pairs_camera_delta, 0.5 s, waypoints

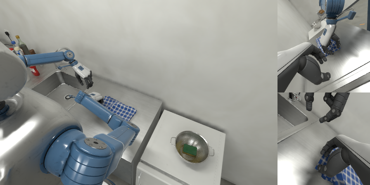R -381 115 1356, -4 68 73, 38 -67 64, 44, tips 20 34 176, 33 99 178, 9 99 178, -14 57 94, -30 56 84. L -471 -66 1366, -3 70 71, -89 -34 30, 50, tips 21 -31 177, 34 -102 178, 9 -102 178, -14 -57 94, -30 -55 85. Camera 1149, 3 -69 -72

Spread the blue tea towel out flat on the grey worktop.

R: position x=+1 y=+5 z=+5 rotation rx=+0.1 ry=+0.1 rz=-0.1 grip=-12 thumb thumb_x=+1 thumb_y=+4 thumb_z=+1 index index_x=+0 index_y=-10 index_z=+0 middle middle_x=+0 middle_y=-8 middle_z=+0 ring ring_x=+0 ring_y=+0 ring_z=+0 little little_x=+0 little_y=+0 little_z=+0 | L: position x=+0 y=+0 z=+1 rotation rx=-0.1 ry=+0.0 rz=+0.0 grip=+1 thumb thumb_x=+0 thumb_y=-1 thumb_z=+0 index index_x=+0 index_y=+0 index_z=+0 middle middle_x=+0 middle_y=+0 middle_z=+0 ring ring_x=+0 ring_y=+0 ring_z=+0 little little_x=+0 little_y=+0 little_z=+0
